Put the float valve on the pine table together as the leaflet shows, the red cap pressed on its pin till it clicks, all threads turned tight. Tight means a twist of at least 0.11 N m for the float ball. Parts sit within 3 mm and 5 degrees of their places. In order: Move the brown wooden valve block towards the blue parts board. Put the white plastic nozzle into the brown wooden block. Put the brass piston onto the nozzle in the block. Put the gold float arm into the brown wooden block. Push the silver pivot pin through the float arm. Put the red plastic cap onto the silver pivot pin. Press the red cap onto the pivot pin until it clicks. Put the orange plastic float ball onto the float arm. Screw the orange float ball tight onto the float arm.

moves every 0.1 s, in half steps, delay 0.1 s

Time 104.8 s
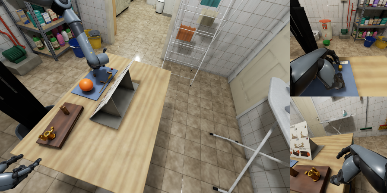C551 R404653273514564575596509474040t517507624i527585625m506544575r487540567e295594274 L431671455515582556599486494016t517477608i526431609m506456575r487460566e395568454

hold
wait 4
L494506505
L488512510
L483516514
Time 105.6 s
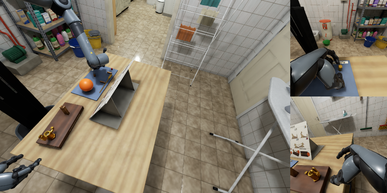C551 R404653273514564575596509474040t517507624i527585625m506544575r487540567e295594274 L430672456515582556599486494016t517477608i526431609m506456575r487460566e394568455

L484518516
L489518512
L497518505
L500514503
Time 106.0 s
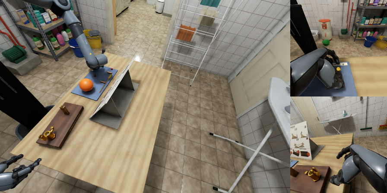C551 R404653273514564575596509474040t517507624i527585625m506544575r487540567e295594274 L427675458515582556599486494016t517477608i526431609m506456575r487460566e393570454

L501508502
hold
hold
L500500500t500497500i500503500
